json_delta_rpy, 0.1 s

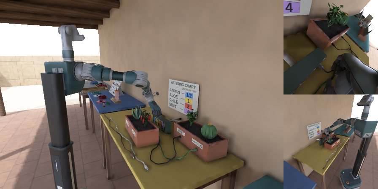R 432 -529 137, 9 5 -100, -51 -85 -9, 16, tips 17 25 107, 17 69 108, 7 44 74, -10 40 66, -21 39 59. Base. Camera -773 -872 626, 91 36 -23, 37 -93 -1

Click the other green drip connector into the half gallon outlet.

{"arm": {"position": {"x": 6.7, "y": 11.4, "z": 14.3}, "rotation": {"roll": -0.2, "pitch": 0.0, "yaw": 4.0}, "grip": 0.18}}
